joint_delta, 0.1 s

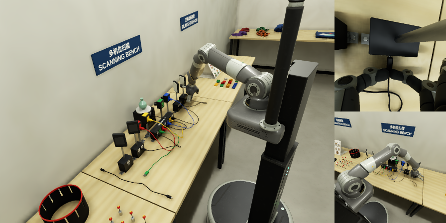R joints 10 70 -21 70 24 33 22, 738 -297 35, 23 -16 -96, 28 -93 22, 0, tips 0 -14 158, 30 116 164, 0 8 160, -30 112 167. Torso joints 876. Base. Camera -273 1027 956, 60 -60 -52, -74 -67 -8

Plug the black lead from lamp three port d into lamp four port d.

R498501499497500501502500t500504498i500502499m500493496r500499500
